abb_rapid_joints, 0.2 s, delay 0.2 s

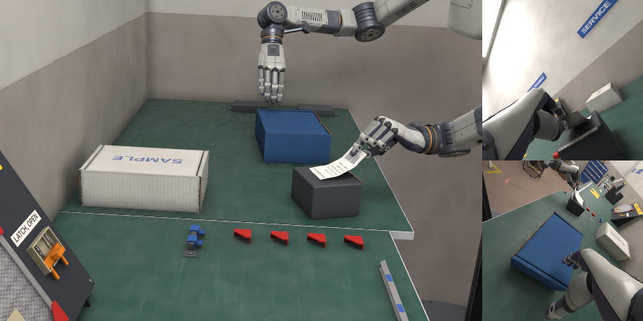R joints 43 34 -42 77 77 -85 -70, 554 -208 131, 1 -14 -99, -8 99 -14, 93, tips 14 -7 124, 21 100 126, 4 102 125, -13 101 122, -28 101 104. L joints 15 56 -89 114 -69 -97 121, 389 291 121, 78 25 -57, -55 -18 -82, 0, tips 15 -42 123, 17 -51 125, 7 -43 65, -9 -41 58, -21 -40 53. Torso joints 827. Camera 615 1524 520, 2 -94 -33, -100 -3 5
T_ROB_R: MoveAbsJ [42.7,33.6,-41.9,76.7,76.6,-84.9,-70.0], vmax, fine, tool0;
T_ROB_R: g_MoveTo 93.0;
T_ROB_R: Set_thumb [14.3,-7.0,124.2];
T_ROB_R: Set_index [20.5,100.3,125.9];
T_ROB_R: Set_middle [4.2,101.6,125.0];
T_ROB_R: Set_ring [-12.7,101.3,121.6];
T_ROB_R: Set_little [-27.8,101.0,104.1];
T_ROB_L: MoveAbsJ [14.7,56.4,-89.0,113.7,-69.5,-97.4,121.4], vmax, fine, tool0;
T_ROB_L: g_MoveTo 0.0;
T_ROB_L: Set_thumb [15.0,-42.1,122.6];
T_ROB_L: Set_index [16.6,-51.2,125.3];
T_ROB_L: Set_middle [6.5,-43.2,65.4];
T_ROB_L: Set_ring [-9.5,-40.6,57.8];
T_ROB_L: Set_little [-21.2,-39.9,52.6];
Set_torso [826.7];

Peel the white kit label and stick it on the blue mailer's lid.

T_ROB_R: g_MoveTo 93.1;
T_ROB_R: Set_thumb [14.2,-6.6,123.9];
T_ROB_R: Set_index [20.5,100.5,125.8];
T_ROB_R: Set_middle [3.7,102.0,124.8];
T_ROB_R: Set_ring [-12.8,101.5,121.6];
T_ROB_L: MoveAbsJ [16.8,61.6,-86.0,123.1,-66.7,-95.7,116.1], vmax, fine, tool0;
T_ROB_L: Set_thumb [16.9,-57.8,115.9];
T_ROB_L: Set_index [20.7,-29.8,114.9];
T_ROB_L: Set_middle [6.3,-44.4,62.7];
T_ROB_L: Set_ring [-10.0,-41.6,56.4];
T_ROB_L: Set_little [-21.2,-40.9,51.5];
